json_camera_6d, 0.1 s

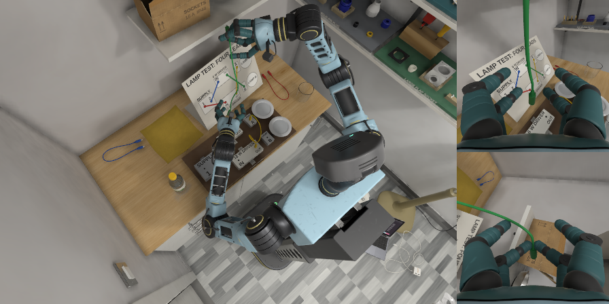R 2 -320 766, -94 8 34, -35 -27 -90, 66, tips 19 -41 131, 19 41 131, -19 9 127, -19 -9 127. L 10 -178 1067, 11 -80 60, 98 19 8, 67, tips 19 41 131, 19 -42 131, -19 -26 131, -19 25 131. Base. Camera 1260, 0 -35 -94
{"right": {"position": [0.002, -0.320, 0.766], "rotation": [-0.017, 0.961, -0.277, -0.345, -0.266, -0.900], "gripper": 0.066, "thumb": [0.019, -0.041, 0.131], "index": [0.019, 0.041, 0.131], "middle": [-0.019, 0.009, 0.127], "ring": [-0.019, -0.009, 0.127]}, "left": {"position": [0.010, -0.178, 1.067], "rotation": [0.177, -0.575, -0.799, 0.978, 0.191, 0.079], "gripper": 0.067, "thumb": [0.019, 0.041, 0.131], "index": [0.019, -0.042, 0.131], "middle": [-0.019, -0.026, 0.131], "ring": [-0.019, 0.025, 0.131]}, "base": [0.000, 0.000, 0.000]}

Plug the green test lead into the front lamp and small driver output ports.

{"right": {"position": [0.002, -0.320, 0.765], "rotation": [-0.016, 0.961, -0.277, -0.345, -0.265, -0.900], "gripper": 0.067, "thumb": [0.019, -0.041, 0.131], "index": [0.019, 0.041, 0.131], "middle": [-0.019, -0.005, 0.120], "ring": [-0.019, 0.004, 0.119]}, "left": {"position": [0.009, -0.179, 1.067], "rotation": [0.177, -0.574, -0.799, 0.978, 0.191, 0.079], "gripper": 0.067, "thumb": [0.019, 0.042, 0.131], "index": [0.019, -0.042, 0.131], "middle": [-0.019, -0.026, 0.131], "ring": [-0.019, 0.025, 0.131]}, "base": [0.000, 0.000, 0.000]}
